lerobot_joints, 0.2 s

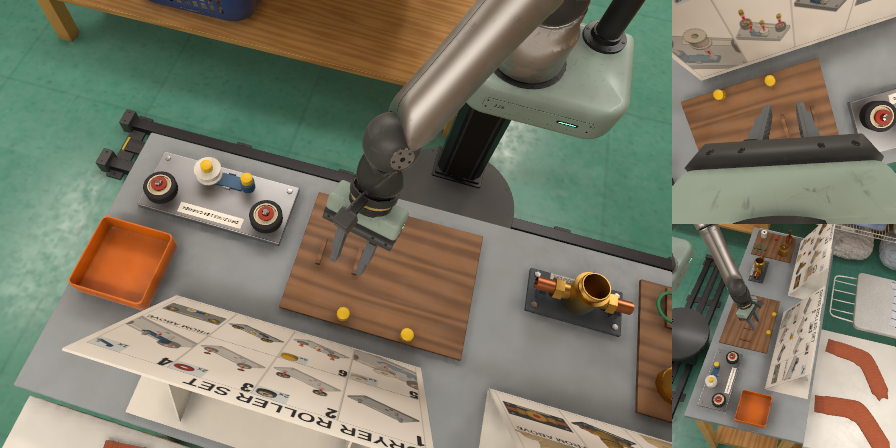R joints 4 32 -24 107 43 25 132, 587 -213 93, 41 -8 -91, -19 -98 1, 35. Torso joints 530. Camera 887 -168 843, -42 -10 -90, -30 95 3
{"j1.pos": 4.3, "j2.pos": 31.8, "j3.pos": -23.9, "j4.pos": 106.8, "j5.pos": 43.2, "j6.pos": 24.8, "j7.pos": 132.0, "grip.pos": 31, "t1.pos": 530.2}

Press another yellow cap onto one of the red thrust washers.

{"j1.pos": 0.4, "j2.pos": 32.5, "j3.pos": -22.9, "j4.pos": 105.5, "j5.pos": 42.9, "j6.pos": 25.2, "j7.pos": 132.1, "grip.pos": 31, "t1.pos": 529.9}
